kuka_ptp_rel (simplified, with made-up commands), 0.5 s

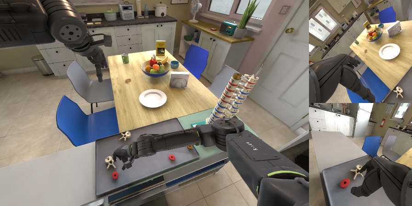R joints 59 21 -98 105 40 -38 64, 364 120 75, -31 32 -90, 72 69 0, 29, tips 12 11 105, 13 68 106, 6 37 62, -8 34 56, -18 33 50. L joints 132 35 -115 101 90 -67 65, 555 121 435, 0 0 -100, -100 0 0, 81, tips 13 10 103, 18 -89 104, 3 -90 105, -11 -90 102, -24 -88 86. Torso joints 739. Base. Head -8 44. Camera 135 -10 663, 71 -10 -70, -14 -99 0

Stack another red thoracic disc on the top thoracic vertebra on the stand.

R: PTP_REL {A1 -0.33, A2 -0.89, A3 -0.37, A4 -1.11, A5 0.57, A6 0.60, A7 -0.85}
R: GRIP(29.0)
